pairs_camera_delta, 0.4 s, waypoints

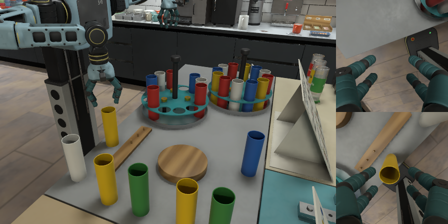R -217 -45 865, 0 86 51, -95 16 -27, 54, tips 19 -35 131, 19 35 131, -19 35 131, -19 -35 131. L 4 -473 1356, 0 87 49, -69 36 -63, 55, tips 19 36 131, 19 -35 131, -19 -35 131, -19 35 131. Base. Camera 593, 0 -87 -50

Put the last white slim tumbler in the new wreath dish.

R: position x=-74 y=+103 z=-130 rotation rx=-0.7 ry=-23.2 rz=-13.3 grip=+1 thumb thumb_x=+0 thumb_y=+0 thumb_z=+0 index index_x=+0 index_y=+0 index_z=+0 middle middle_x=+0 middle_y=+0 middle_z=+0 ring ring_x=+0 ring_y=+0 ring_z=+0 | L: position x=+0 y=+0 z=-1 grip=-1 thumb thumb_x=+0 thumb_y=+0 thumb_z=+0 index index_x=+0 index_y=+0 index_z=+0 middle middle_x=+0 middle_y=+0 middle_z=+0 ring ring_x=+0 ring_y=+0 ring_z=+1 | base forward=+0 left=+0 turn_left=+0.0
